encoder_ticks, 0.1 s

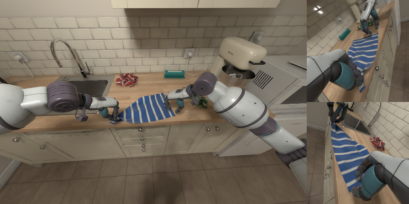R joints 57 51 -35 122 65 -75 0, 608 -165 962, -1 -1 -100, 64 77 -1, 36, tips 21 30 153, 30 86 154, 6 86 155. L joints 115 70 -104 133 67 -46 26, 551 182 991, 1 0 -100, -71 70 -1, 0, tips 20 -49 154, 30 -60 154, 5 -63 154. Torso joints 483. Base. Head -5 45. Camera 195 -7 1448, 70 -6 -71, -9 -100 0
2693,2624,1651,3440,2790,1198,2050,36,21,30,153,30,86,154,6,86,155,3352,2847,869,3560,2805,1522,2344,0,20,-49,154,30,-60,154,5,-63,154,483,0,0,2048,1992,2560

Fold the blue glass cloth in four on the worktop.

2675,2622,1644,3437,2774,1216,2043,36,21,30,153,30,86,154,6,86,155,3352,2847,869,3560,2805,1521,2344,0,26,-86,137,28,-37,143,7,-52,148,483,0,0,2048,1992,2560
